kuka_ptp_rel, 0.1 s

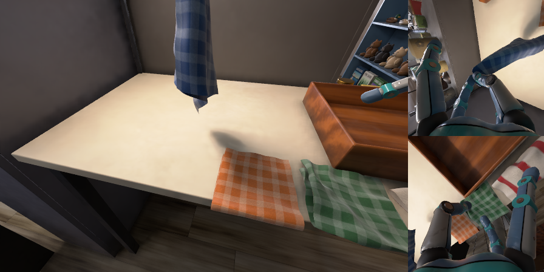R joints 102 68 -109 130 74 -58 -92, 398 -237 173, 28 0 -96, -96 2 -28, 26, tips 0 -20 123, 90 0 114, 0 20 123, -96 0 109. L joints 127 67 -90 129 -100 65 -52, 435 125 442, 72 -19 -66, -63 -58 -52, 0, tips 0 1 123, 75 0 122, 0 -8 126, -81 0 120. Torso joints 527. Base. Head 14 40. Camera 155 21 281, 74 19 -64, 25 -97 0

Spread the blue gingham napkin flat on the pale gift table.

R: PTP_REL {A1 0.08, A2 0.09, A3 0.02, A4 0.32, A5 -0.14, A6 -0.11, A7 0.27}
R: GRIP(26.1)
L: PTP_REL {A1 0.15, A2 0.14, A3 0.08, A4 0.28, A5 0.06, A6 0.11, A7 0.16}
SET_base({forward -0.5, left 0.0, turn_left 0.00})
